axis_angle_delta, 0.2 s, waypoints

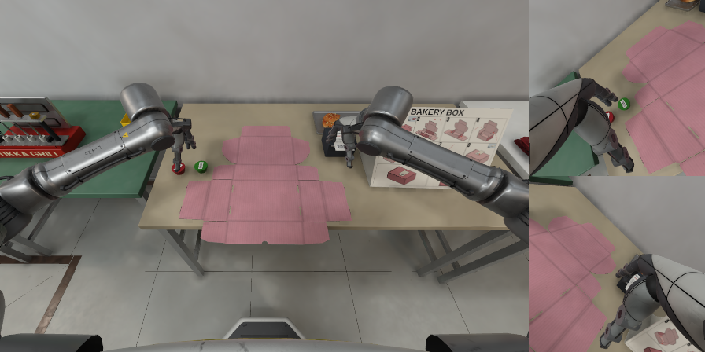R 628 -233 218, -10 -1 -100, 98 20 -10, 104, tips 9 -10 133, 26 112 135, 7 113 135, -11 44 71. L 617 246 208, -22 0 -97, -97 2 22, 104, tips 9 10 133, 26 -112 135, 6 -113 135, -11 -44 72. Base. Head 0 52. Camera 131 0 730, 61 0 -79, 0 -100 0

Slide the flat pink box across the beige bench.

right position: -1.1 -1.4 -0.7; rotation: -0.05 0.53 -0.84 9.5; thumb: 0.0 0.0 0.0; middle: 0.0 0.0 0.0; ring: 0.0 -0.1 0.0
left position: 0.0 0.0 0.0; thumb: 0.0 0.0 0.0; index: 0.0 0.0 0.0; ring: 0.0 0.1 0.0
base: 0.0 0.0 0.0
